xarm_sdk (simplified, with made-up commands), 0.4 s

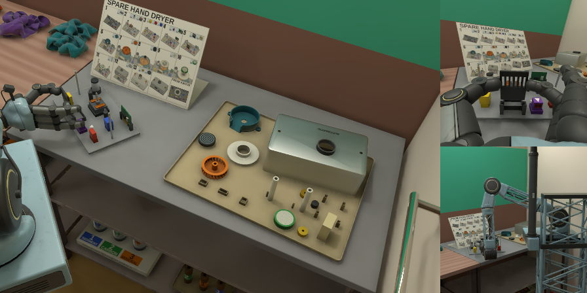R 288 518 954, 99 15 3, 15 -99 -1, 46, tips 0 -36 158, 30 100 174, 0 34 161, -30 100 174. Base. Camera 196 -561 1823, 37 59 -72, 89 -44 9
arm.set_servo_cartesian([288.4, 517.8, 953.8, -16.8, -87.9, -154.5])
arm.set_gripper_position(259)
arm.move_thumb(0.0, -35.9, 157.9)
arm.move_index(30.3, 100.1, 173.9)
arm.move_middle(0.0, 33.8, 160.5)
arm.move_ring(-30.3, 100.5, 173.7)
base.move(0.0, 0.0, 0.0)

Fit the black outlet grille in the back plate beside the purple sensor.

arm.set_servo_cartesian([288.6, 517.8, 944.9, -155.8, -88.3, -16.0])
arm.set_gripper_position(173)
arm.move_thumb(0.0, -32.7, 156.4)
arm.move_index(30.3, 100.1, 174.0)
arm.move_middle(0.0, 28.4, 159.0)
arm.move_ring(-30.3, 100.6, 173.7)
base.move(-0.1, 0.0, 0.0)
